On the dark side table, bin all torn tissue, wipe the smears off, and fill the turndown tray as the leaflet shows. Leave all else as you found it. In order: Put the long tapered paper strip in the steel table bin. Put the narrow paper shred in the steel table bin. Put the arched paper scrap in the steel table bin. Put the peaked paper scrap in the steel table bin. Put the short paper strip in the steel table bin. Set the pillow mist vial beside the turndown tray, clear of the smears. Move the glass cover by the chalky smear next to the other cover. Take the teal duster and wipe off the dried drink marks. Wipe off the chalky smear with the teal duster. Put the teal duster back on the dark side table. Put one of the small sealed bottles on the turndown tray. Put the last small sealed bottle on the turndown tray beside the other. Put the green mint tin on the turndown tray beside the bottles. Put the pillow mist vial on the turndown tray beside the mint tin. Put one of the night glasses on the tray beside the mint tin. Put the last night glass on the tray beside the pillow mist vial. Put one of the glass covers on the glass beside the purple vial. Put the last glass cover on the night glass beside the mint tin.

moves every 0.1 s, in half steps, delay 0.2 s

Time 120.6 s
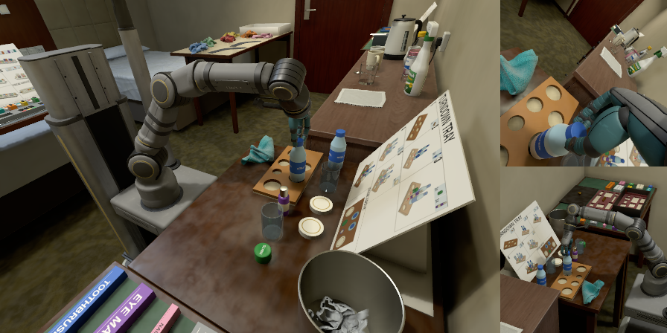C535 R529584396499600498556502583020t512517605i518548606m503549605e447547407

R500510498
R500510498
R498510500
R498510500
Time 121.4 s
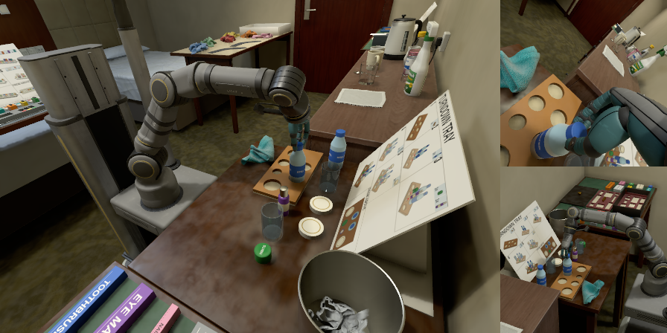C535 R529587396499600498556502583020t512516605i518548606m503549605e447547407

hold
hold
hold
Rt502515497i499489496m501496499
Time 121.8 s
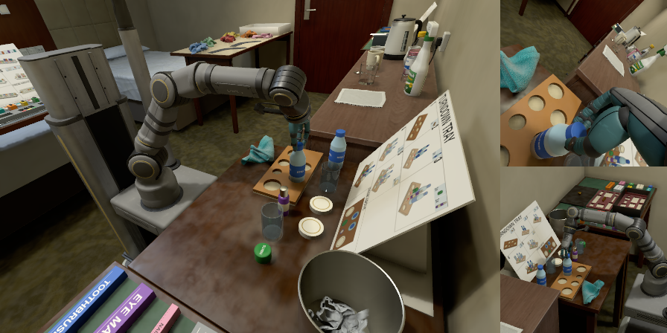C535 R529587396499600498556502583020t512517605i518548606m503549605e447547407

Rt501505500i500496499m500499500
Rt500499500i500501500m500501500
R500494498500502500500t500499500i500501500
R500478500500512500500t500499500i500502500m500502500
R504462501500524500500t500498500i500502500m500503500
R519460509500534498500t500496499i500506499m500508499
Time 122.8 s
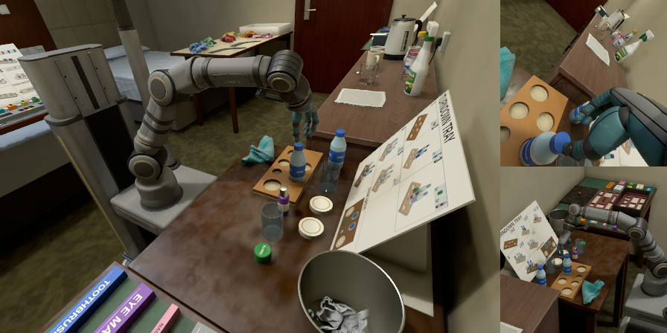C535 R535580399499600499576502564044t512507605i518564606m503563605e447547409

R619496557500574498500t500498500
R602498548501566496500t500502500
R579504539501552496500t500503500
R549516524501532496500
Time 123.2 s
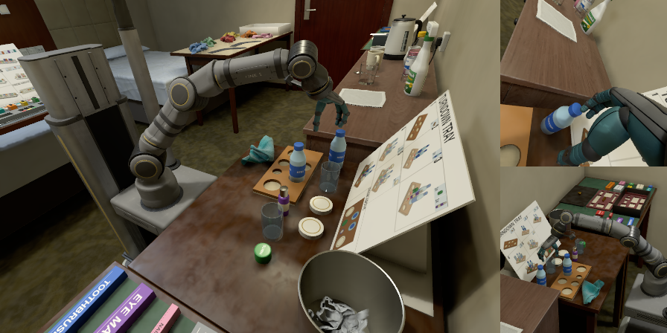C535 R557579410499600500598501521061t513502605i518575605m503575605e459557414

R526524512
R510520504500504498500
hold
hold
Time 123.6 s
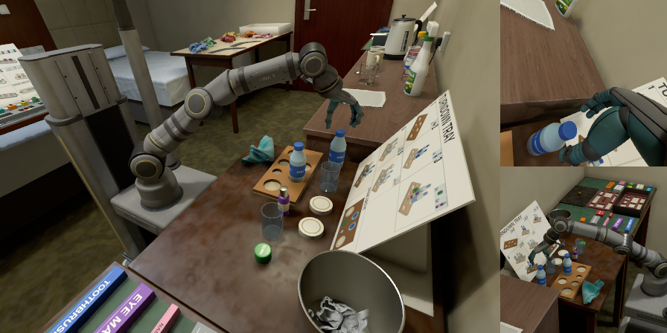C535 R562583412500600500599500511060t513503605i518575605m503575605e463562416

R498498498500500500500
R500498498
hold
hold
R498510498t500502500i500496500m501497500
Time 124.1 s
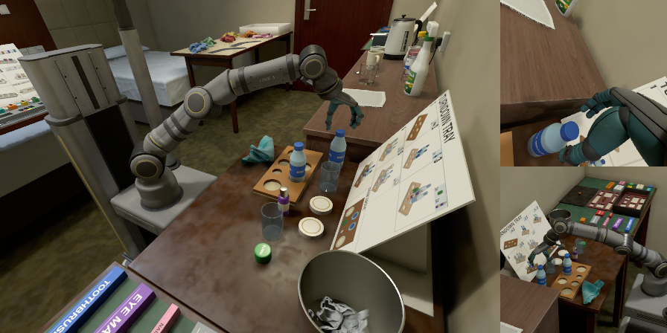C535 R563583412500600500599500511060t513503605i518575605m503575605e463562416

R501522496t500504500i500493500m501495500
R501528496
R500524498t500504500i500494500m500495500
R498516498t500504500i500495500m500495500
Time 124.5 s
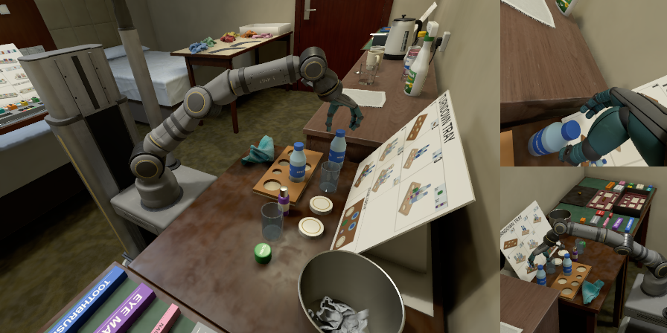C535 R563586412500600500599500511053t513505605i518570605m504572605e463561417

Rt500504500i500495500m500495500
Rt500504500i500495500m500495500
Rt500504500i500496500m500495500
Rt500504500i500496500m500495500
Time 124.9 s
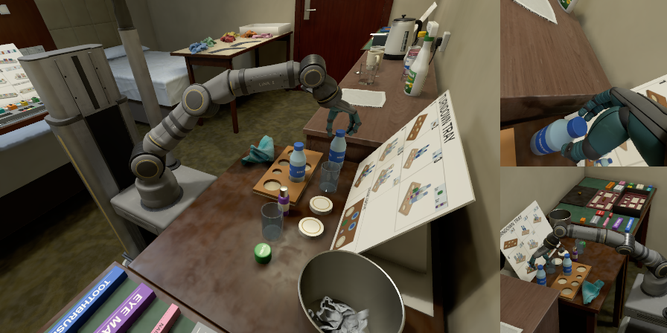C535 R563588412500600500599500511043t513510605i518564605m504566605e462560418

Rt500504500i500496500m500495500
Rt500505500i500496500m500495500
Rt500505500i500496500m500495500
Rt500505500i500496500m500495500
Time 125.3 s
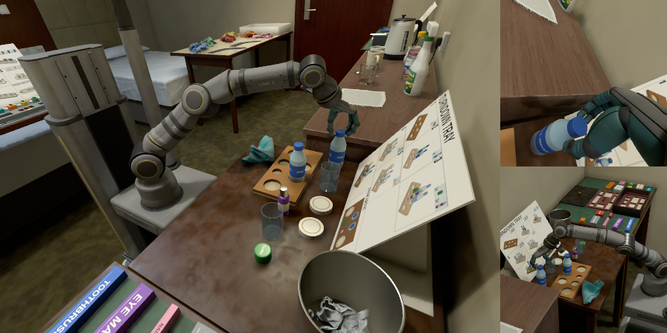C535 R563588412500600500599500511033t513514605i518559605m504560605e462560418

Rt500505500i500496500m500495500
Rt500505500i500496500m500495500
Rt500501500i500501500m500495500
Rt500504499i500498500m500499500
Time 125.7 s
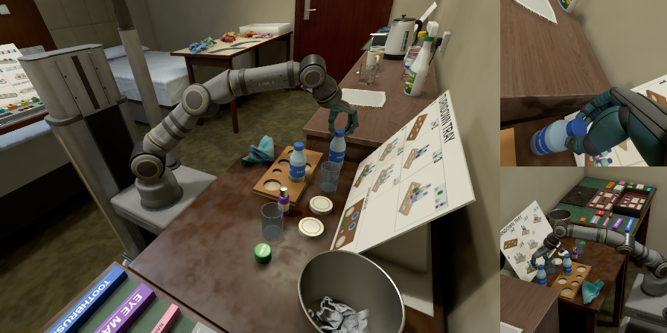C535 R563588412500600500599500511023t513519605i518555605m504553606e462560418

Rt500511497i500494498m500498498
Rt501514497i500493498
Rt501512497m500496498
Rt501512497i499492498m500495499
Rt501512497
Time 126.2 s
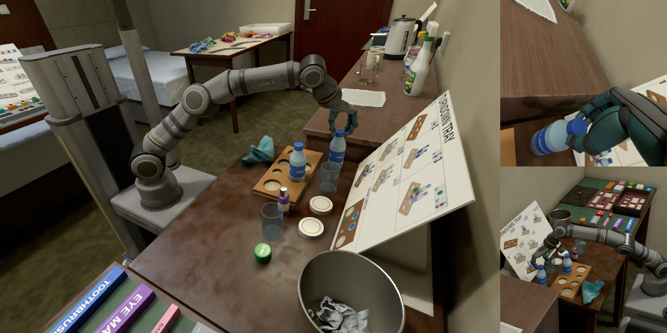C535 R563588412500600500599500511021t513521604i518555605m504554605e462560418

Ri499491498m500495498
Rt501513497
R498496498m500495498
hold
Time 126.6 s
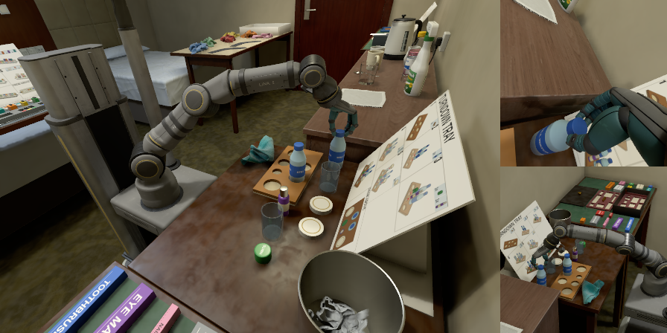C535 R563588412500600500599500511020t513521604i518555605m503553605e462560418

Rt501514496i500491497
hold
Rt501515496i500490497
Ri499490497
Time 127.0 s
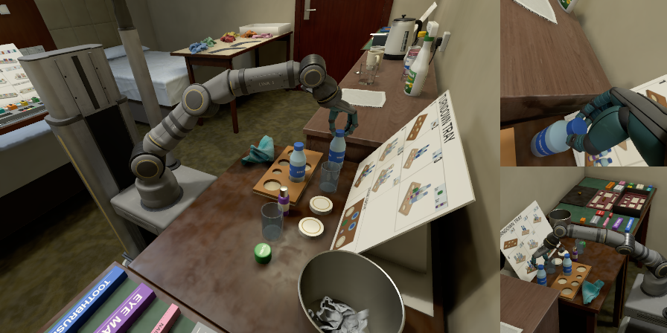C535 R563588412500600500599500511020t513521604i518555605m503553605e462560418

R498484500500498500500m501494498
R496460499500490500500t501516496
R480444497500480500500
R453442491500474500500i499489497
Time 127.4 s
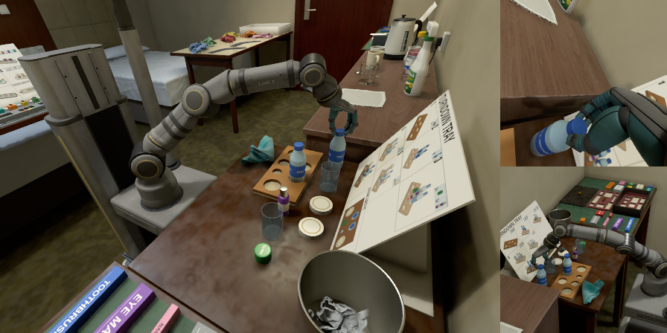C535 R562584412500600500599500514020t513521605i518555605m504553605e462561416

R419452487502468500500t501517495e432432506
R389468485502466500500
R385488484500466500500
R401500486500472502500
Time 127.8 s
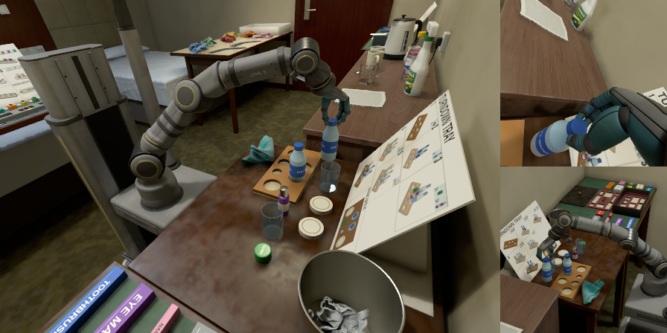C535 R548577410501600500594499533020t513522605i517555605m504553605e453551416

R434514492500482502500
R466526495500490502500
R486528496
hold
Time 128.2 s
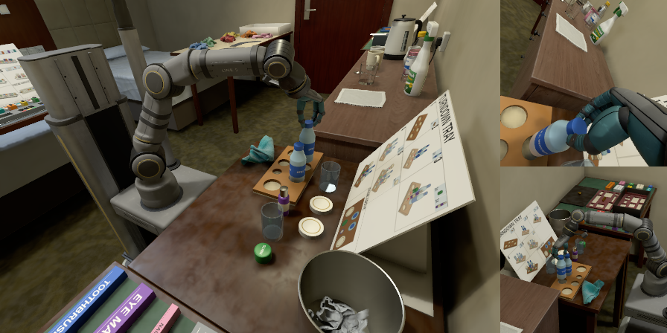C535 R536580409500600500590500544020t513522605i517555605m504553605e439543415

hold
hold
R500500500
R502504500
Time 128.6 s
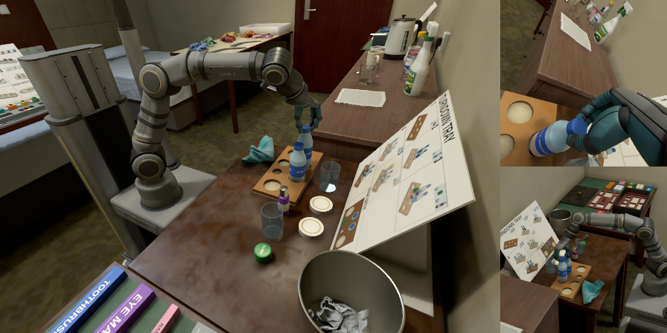C535 R536582409500600500590500544020t513522605i517555606m504553605e439543414

R502508500502500502500
R502510498
R502510498
R502510498
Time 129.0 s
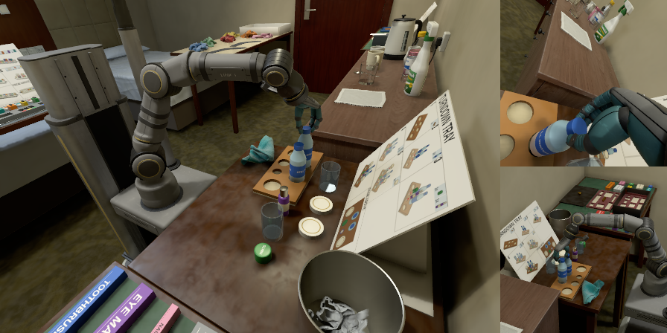C535 R536583409499600500590501544020t513522605i517555605m504553605e439543415

R502510498
R500510498
R500510498
R500510498
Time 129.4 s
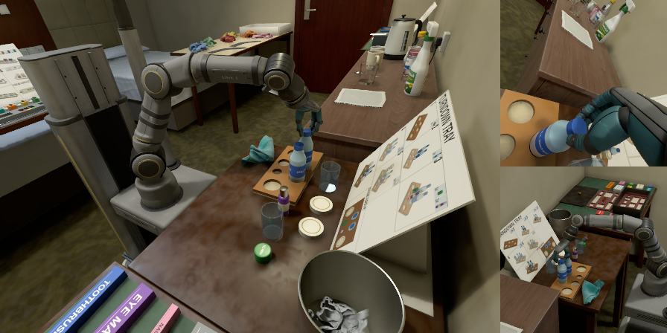C535 R537585409499600501590501544020t513522605i517555605m504553605e440543415

R500510498
R498510498
R498510498
R498508500
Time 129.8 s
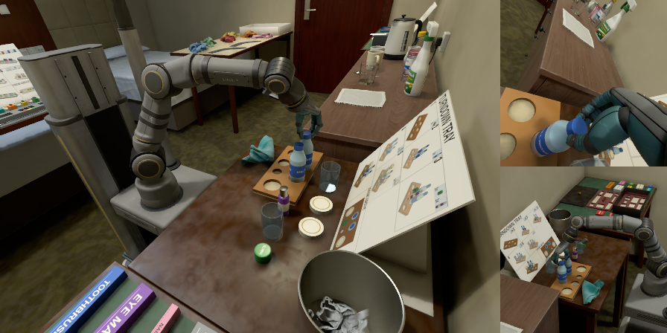C535 R537587409499600500590501544020t513522605i517555605m504553605e440543415

R500498498
hold
R500498498
hold
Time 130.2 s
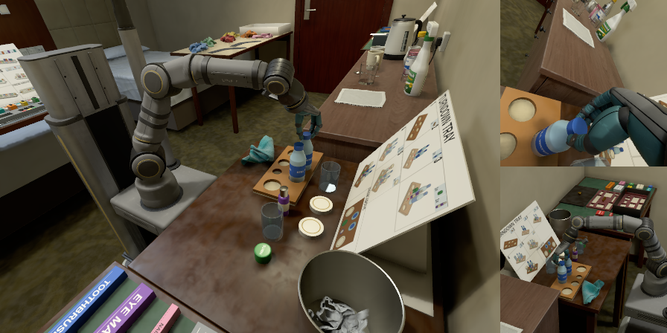C535 R537587409499600500590501544020t513522604i517555605m504553605e440543415

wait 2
Rt501512497i500491497m500495498
R500498500t500504499i500497499m500498499
Rt500499500i500501500m500501500
R500492500502502500500t500499500i500502500m500502500
R498470498502506500500t500499500i500502500m500502500
R495444491500510500500t500498500i500502500m500502500
R486424472500516500500t500495500i500505500m500507500
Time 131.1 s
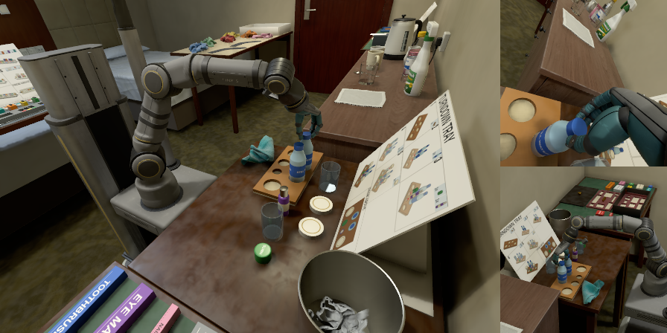C535 R537586409499600501590501543024t512519605i518557605m504555606e440543415

R476426448500520500500t500490500i500510500m500512500
R459458411500524498500t500486500i500514500m500516500
R446496380500524500500t500484500i500516500m500517500
R437526362500524500500t500490500
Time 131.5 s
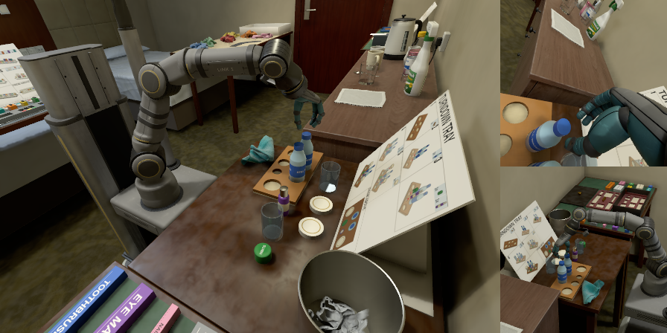C535 R533574401499600501595500532043t512511605i518567606m504567606e436542413

R434538354500524500500
R432544354498522500500
R432544354498522500500
R434546356498522502500
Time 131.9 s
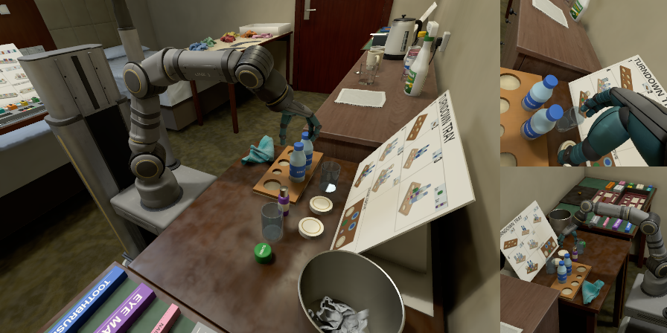C535 R523579379500600501598500519064t512501605i518577606m504578606e429539408

R434546356500524500500
R434548356500524500500e531510481
R435552358498524500500
R446572380498520502500
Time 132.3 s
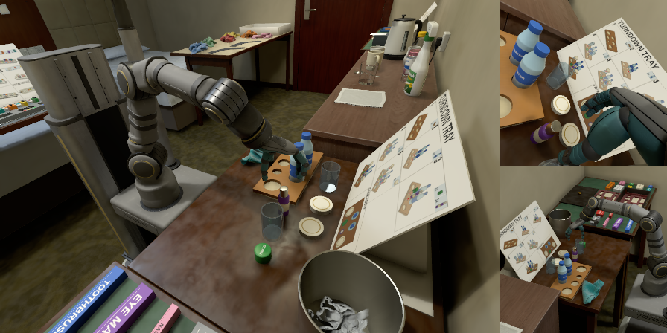C535 R508588350501600501600499503065t512501605i518578606m504578606e430540404

R458592408498516502500
R476594448
R488578474
R497546493
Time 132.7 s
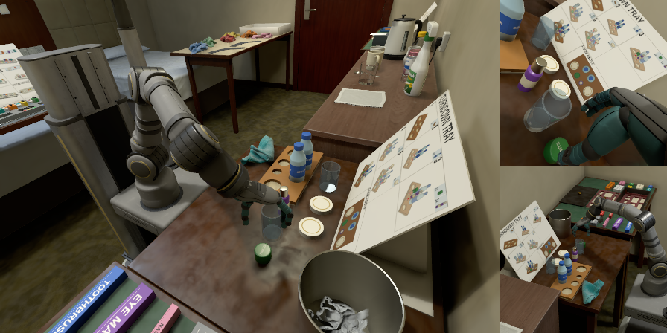C535 R500601333500600501600500493065t512501605i518578606m504578606e438543398

R500520498500500500500
R500502500
hold
hold
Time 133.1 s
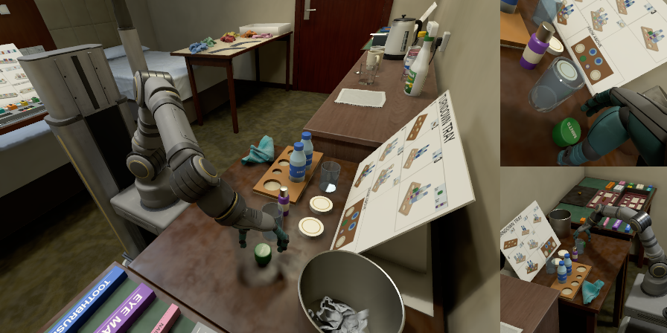C535 R500609331500600500600500493065t512501605i518578606m504578606e439544397

hold
hold
R502500500
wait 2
R500512500t500504500i500496500m500495500
R500524500
R500530500
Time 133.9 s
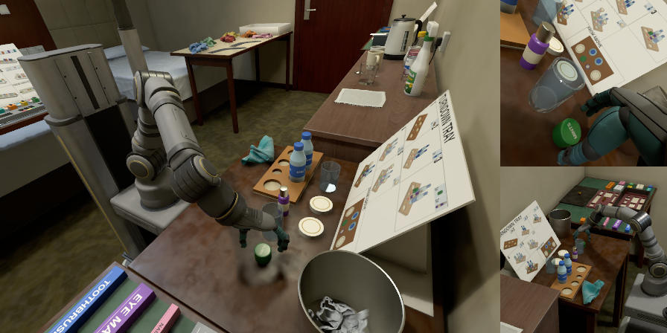C535 R500609331500600500600500493064t512501605i518577606m504577606e439544397

R502526498t500503500i500496500m500495500
R502518498t500503500i500496500m500495500
R500508500t500503500i500496500m500495500
Rt500503500i500496500m500495500
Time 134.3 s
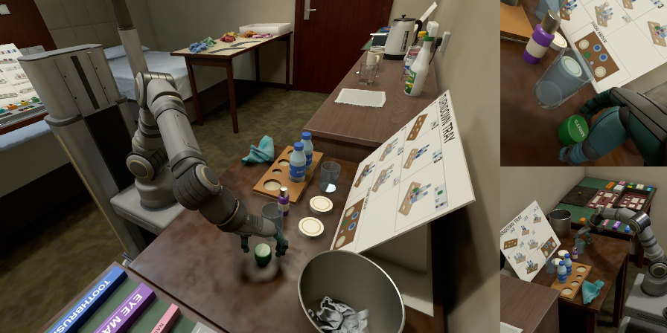C535 R500614331500600500600500493053t512505605i518572606m504571606e441545397

Rt500503500i500496500m500495500
Rt500504500i500496500m500494500
Ri500495500m500494500
Rt500504500i500495500m500494500
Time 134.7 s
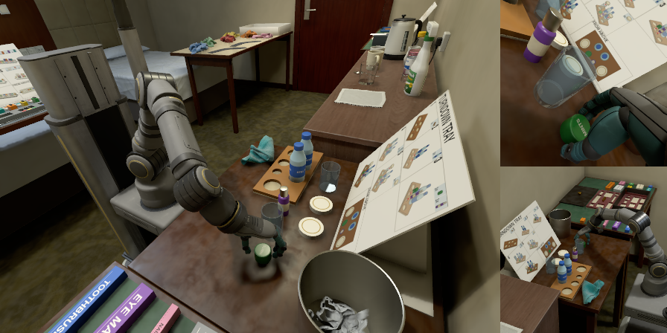C535 R500614331500600500600500493045t512509605i517567606m504565606e440545397

Rt500504500i500494500m500494500
Rt500504500i500494500m500494500
Rt500505500i500494500m500496500
Rt500500499i500494500m500500499
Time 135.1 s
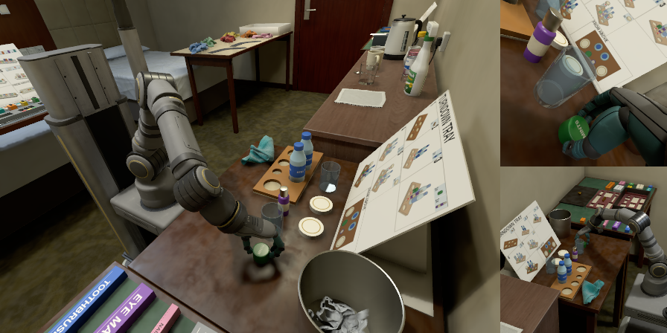C535 R500614331500600500600500493034t513512605i517560606m504558606e440545397

Rt500503500i500497500m500497499
Rt501509499i500495499m500495499
Rt501513499i500494498m500495499
hold
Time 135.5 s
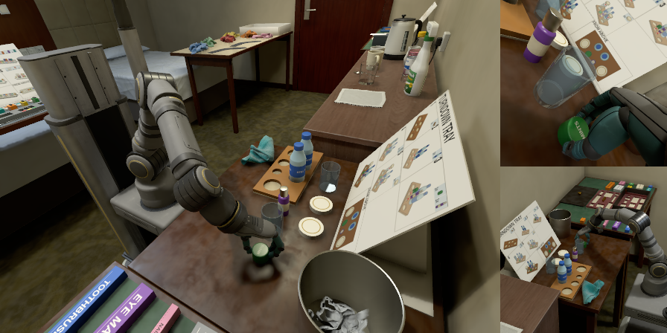C535 R500614331500600500600500493033t513512605i518557606m504557606e440545397

R500496498500498500500t500513498i500493498m500495498
R500474498500496500500
R502444500500490500500
R503406509500484500500
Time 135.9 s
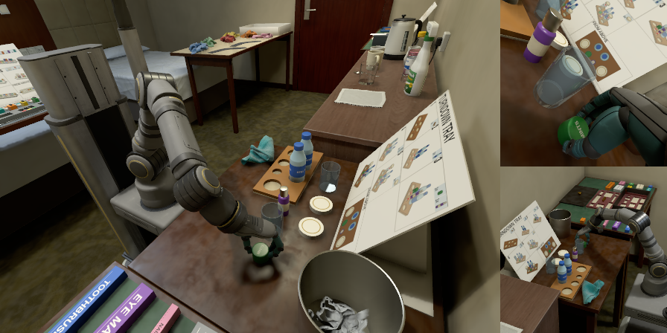C535 R500613331500600500600500494032t513513605i518557605m503557606e440545397

R505380519500478500500e487492506
R510368542500472500500e482490513
R517376570500468500500t501514498i499492498m500494498e479488517
R523400601500466500500t501515497
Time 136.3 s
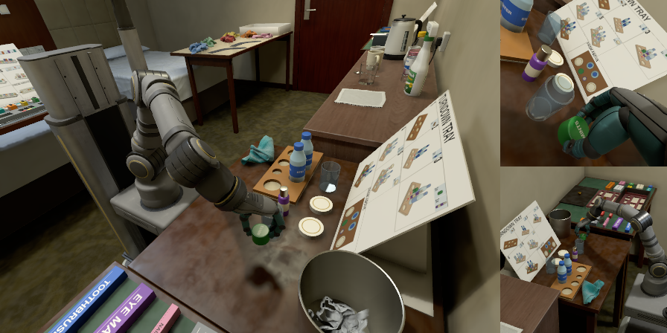C535 R501594334500600500600500506031t513513605i518557605m503557606e437543398

R529428624502468500500t501517497i499491498m500493498
R533458639502470500500
R536480645502472500500t501516497i500490497
R536494647500474500500
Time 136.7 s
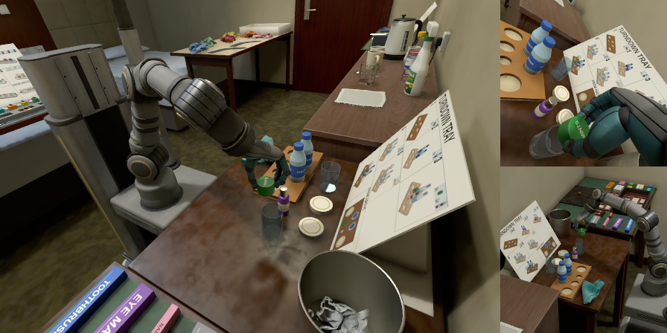C535 R507579358500600500596500528031t513513605i517557606m503557606e430540403

R535498649500474500500
R535500649502474500500
R535504649502474500500
R536518645502472500500
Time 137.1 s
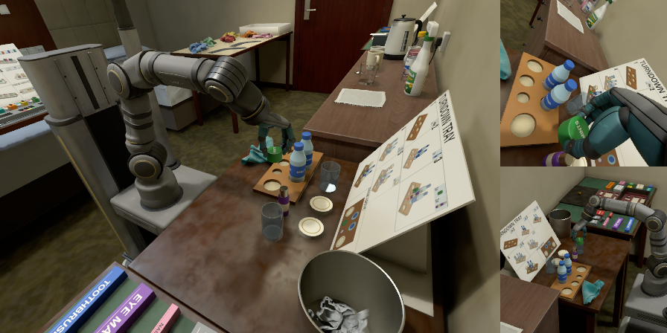C535 R513578382500600499591500541031t513513605i518557605m503556606e422538407

R533538637502472498500t500514498i499492498m501494498
R528570618502478500500t500515498
R523598597500486500500t500514498
R514612563500492500500t500516497
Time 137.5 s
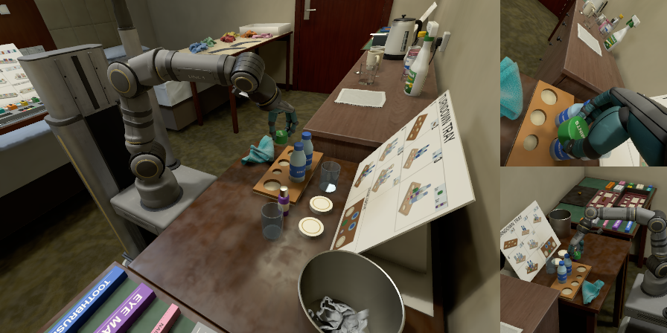C535 R520587410500600500582500557031t513513605i517557605m503556606e423538409

R509610536t500517497i500491498m500493498
R502588511
R502562502t500516497
R500532498
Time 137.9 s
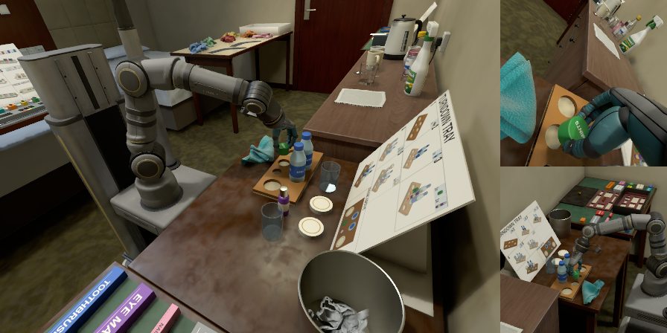C535 R521604416500600500581500559031t513513605i518557605m503556606e427539411

hold
hold
hold
hold
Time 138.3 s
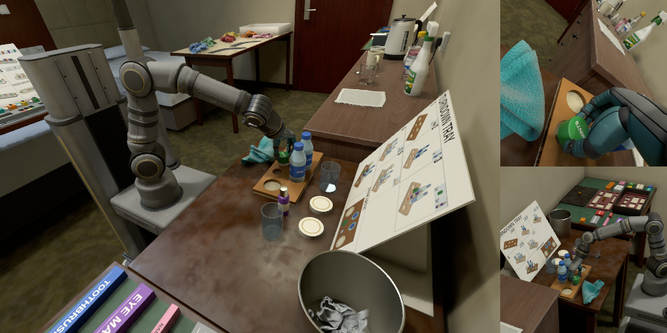C535 R521608416500600500581500559031t512513605i518557606m503556606e428539411

hold
R500500500500500498500
R502504500499500496500
R502508502497500493500
R502510502
R500512502
R500512500
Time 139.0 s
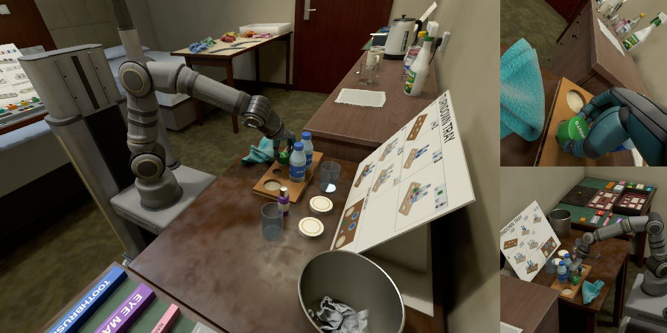C535 R522609417503600499581499559031t512513605i518557606m503556606e428539411

R500512498
R500510498
R500510498
R500510498
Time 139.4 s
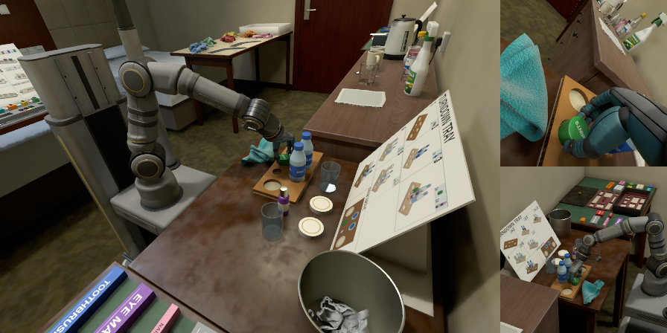C535 R522612417503600499581499559031t512513605i518557606m503556606e428539411

R500510498
hold
R500498498
hold
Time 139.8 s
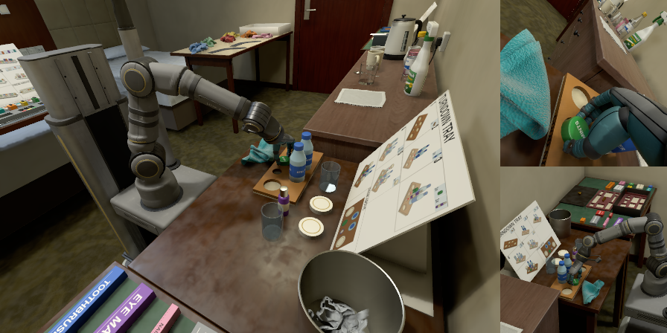C535 R522613417503600499581498559031t512513605i518557606m503556606e429539411

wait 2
R500500500m501492497
hold
Rt501514498i499492498m501493497
R498498500t500506499i500497499m500497499
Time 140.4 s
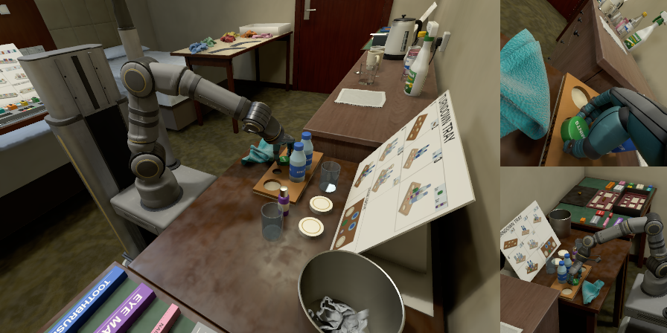C535 R522613417503600498581498559031t512513605i518557606m504556606e429539411

Rt500499500i500501500m499500500
Rt500499500i500501500m499501500
R500496498t500499500i500502500m500502500
R500478498t500499500i500503500m500503500
